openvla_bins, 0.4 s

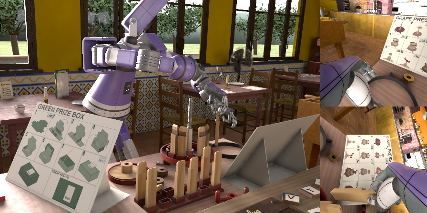R 264 30 1478, -8 93 -37, 99 6 -8, 2, tips 15 36 124, 22 54 125, 7 53 125, -10 33 67. L 362 102 1793, -8 92 -38, -100 -5 8, 68, tips 15 -5 125, 24 -88 125, 6 -88 125, -10 -41 65. Base. Camera 616, 3 -98 -22

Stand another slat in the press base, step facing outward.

106 139 169 130 96 121 0 128 128 128 128 128 128 128 128 128 128 128 128 128 128 128 128 128 128 182 128 128 128 128 128 128 128 128 128 128 128 128 128 128 128
